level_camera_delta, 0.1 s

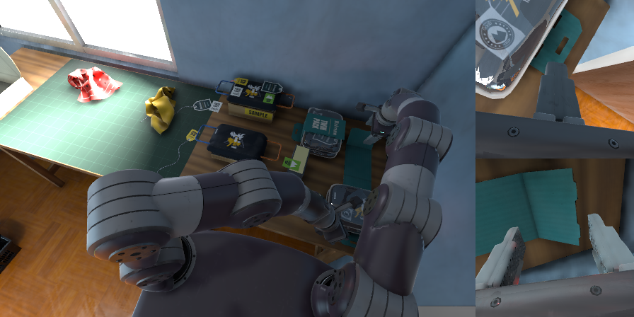R 502 691 560, 9 96 26, 27 -28 92, 70. L 317 715 187, 61 79 -7, 8 -16 -98, 0. Base. Camera 779, 0 84 54, 100 0 0

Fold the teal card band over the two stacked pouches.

R501505506501502500500 L506506497500500499500 B500500500
